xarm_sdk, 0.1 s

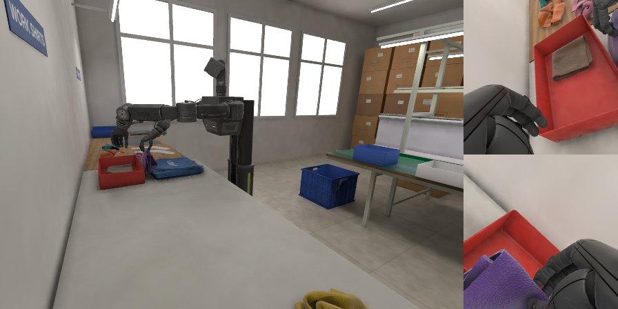R 495 -174 177, 13 0 -99, 99 0 13, 6, tips 12 33 103, 19 51 105, 3 52 105, -10 47 103, -23 47 92. L 634 25 260, -2 5 -100, -37 93 6, 39, tips 12 -13 104, 18 -65 105, 3 -65 105, -11 -65 102, -24 -67 92. Base. Camera 716 1302 514, -48 -84 -24, -87 49 3
right.set_servo_cartesian([494.6, -173.6, 177.0, 172.5, -0.1, 90.1])
right.set_gripper_position(61)
right.move_thumb(12.1, 32.9, 102.6)
right.move_index(18.5, 51.1, 105.0)
right.move_middle(3.5, 51.6, 105.1)
right.move_ring(-10.3, 46.7, 102.8)
right.move_little(-23.3, 47.2, 92.1)
left.set_servo_cartesian([633.8, 24.9, 260.3, 176.8, 0.0, -158.1])
left.set_gripper_position(413)
left.move_thumb(12.2, -13.2, 104.3)
left.move_index(18.0, -65.2, 104.9)
left.move_middle(3.5, -64.8, 105.4)
left.move_ring(-10.6, -65.3, 102.2)
left.move_little(-23.6, -66.7, 91.7)
base.move(0.0, 0.0, 0.0)

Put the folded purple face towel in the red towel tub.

right.set_servo_cartesian([513.0, -173.6, 159.8, 172.9, 0.0, 90.1])
right.set_gripper_position(0)
right.move_thumb(14.5, 47.3, 96.4)
right.move_index(17.2, 40.7, 101.1)
right.move_middle(3.4, 46.0, 102.6)
right.move_ring(-10.6, 46.0, 102.2)
right.move_little(-23.3, 47.6, 92.1)
left.set_servo_cartesian([633.9, 25.1, 260.3, 176.7, 0.0, -158.1])
left.set_gripper_position(414)
left.move_thumb(12.3, -13.5, 105.1)
left.move_index(17.9, -64.9, 104.9)
left.move_ring(-10.5, -64.6, 102.2)
left.move_little(-23.5, -66.4, 91.7)
base.move(0.0, -0.1, 0.0)
